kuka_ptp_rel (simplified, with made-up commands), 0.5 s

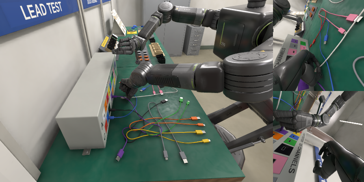R joints 105 24 -121 82 85 36 -64, 658 48 211, 89 45 1, -44 87 23, 10, tips 18 29 106, 17 65 108, 6 44 74, -10 40 66, -21 39 60. L joints 93 39 -104 83 -76 32 123, 606 123 5, 40 4 -92, -10 100 0, 0, tips 18 -39 107, 19 -51 108, 7 -44 65, -10 -41 58, -22 -41 52. Torso joints 220. Base. Camera 571 688 431, -2 -83 -56, -100 4 -2

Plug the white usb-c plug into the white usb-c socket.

R: GRIP(9.9)
L: PTP_REL {A1 2.72, A2 0.71, A3 0.83, A4 1.24, A5 0.54, A6 2.64, A7 1.30}
L: SET_thumb({thumb_x -0.5, thumb_y 3.9, thumb_z 2.3})
L: SET_index({index_x -1.0, index_y -3.6, index_z 2.3})
L: SET_middle({middle_x 0.0, middle_y -1.3, middle_z 0.4})
L: SET_ring({ring_x 0.1, ring_y -1.8, ring_z -0.8})
L: SET_little({little_x -0.5, little_y -0.4, little_z 0.3})
